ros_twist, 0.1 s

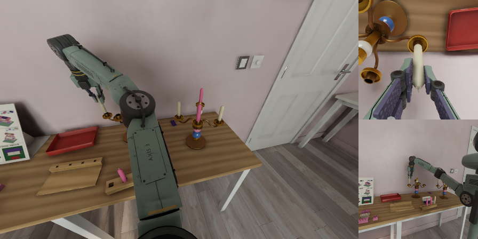R 877 261 282, 31 0 -95, -2 100 0, 17. Base. Camera 241 -19 562, 78 -18 -59, -22 -98 0

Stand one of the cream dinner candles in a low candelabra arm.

twist: {linear: {x: 0.027, y: 0.001, z: -0.024}, angular: {x: -0.04, y: 0.01, z: 0.00}}
gripper: {position: 0.012}
cmd_vel: {linear: {x: 0.000, y: 0.000}, angular: {z: 0.00}}
